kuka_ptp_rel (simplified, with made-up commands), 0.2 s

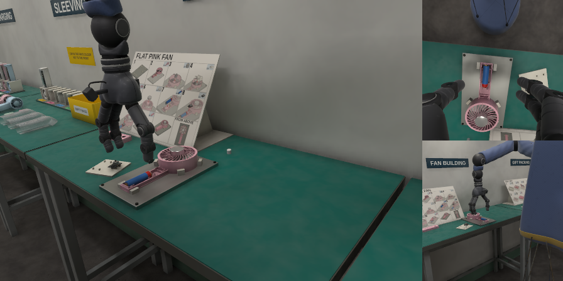R joints 114 29 -113 122 -70 13 99, 622 -78 100, -3 0 -100, 14 99 0, 108, tips 0 -70 177, 15 60 178, -15 62 178. Torso joints 596. Base. Camera 148 -634 376, 77 52 -36, 54 -84 -7

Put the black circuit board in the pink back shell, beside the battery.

PTP_REL {A1 -0.44, A2 -1.26, A3 0.13, A4 -0.70, A5 0.12, A6 -0.53, A7 -1.06}
GRIP(91.3)
SET_thumb({thumb_x 0.0, thumb_y 5.2, thumb_z 0.1})
SET_index({index_x 0.0, index_y -7.1, index_z -0.5})
SET_middle({middle_x 0.0, middle_y -7.3, middle_z 0.0})
